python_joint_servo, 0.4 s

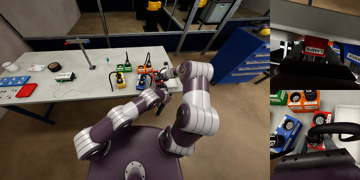R joints 14 17 45 78 -110 -23 -98, 581 -232 91, 57 24 -78, 38 -93 -1, 54. L joints -57 73 2 67 77 -54 -39, 549 -239 36, 94 0 -35, -1 100 -2, 75. Torso joints 678. Camera 15 -4 694, 58 -1 -82, -2 -100 0
right.servo_j([0.240, 0.289, 0.779, 1.362, -1.921, -0.406, -1.706])
right.gripper.move(0.054)
left.servo_j([-0.994, 1.281, 0.027, 1.161, 1.341, -0.944, -0.682])
left.gripper.move(0.075)
torso.move(0.678)

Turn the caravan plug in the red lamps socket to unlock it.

right.servo_j([0.334, 0.497, 0.639, 1.174, -2.205, -0.818, -1.879])
right.gripper.move(0.044)
left.servo_j([-0.991, 1.271, 0.035, 1.174, 1.315, -0.938, -0.661])
left.gripper.move(0.065)
